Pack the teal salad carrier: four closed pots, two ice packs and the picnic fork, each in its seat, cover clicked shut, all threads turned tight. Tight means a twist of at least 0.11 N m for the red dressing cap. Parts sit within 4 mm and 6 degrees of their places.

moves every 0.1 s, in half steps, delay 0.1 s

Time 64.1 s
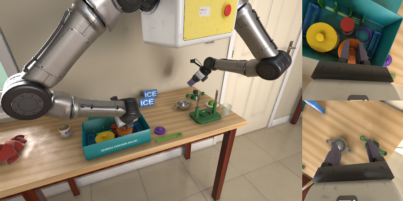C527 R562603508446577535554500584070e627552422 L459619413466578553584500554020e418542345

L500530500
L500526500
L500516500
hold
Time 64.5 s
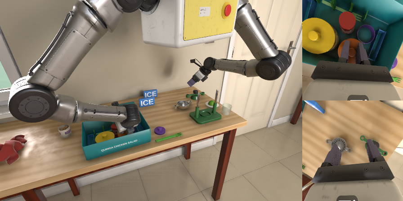C527 R562603508446577535554500584070e627552422 L459624413466578553584500554020e419545346

hold
L500500500
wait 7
L500500500500500500510
hold
hold
hold
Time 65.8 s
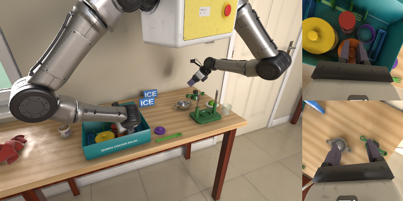C527 R562603508446577535554500584070e627552422 L459624413466578553584500554030e419545346

hold
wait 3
L500478500
L502456501
L515446505
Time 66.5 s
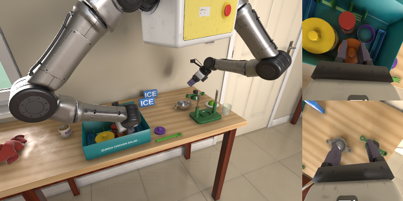C527 R562603508446577535554500584070e627552422 L459620413466578553584500554030e418543345

L540450513500500500516
L578470527498502499500
L609492537498504499500
L623500544500504500500
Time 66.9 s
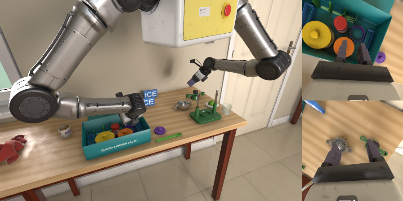C527 R562603508446577535554500584070e627553422 L474612418467578553585500553030e425551350

L620502541500504500500e582576556
L609514537500504500500e580564555
L594530535500504500500
L567548522
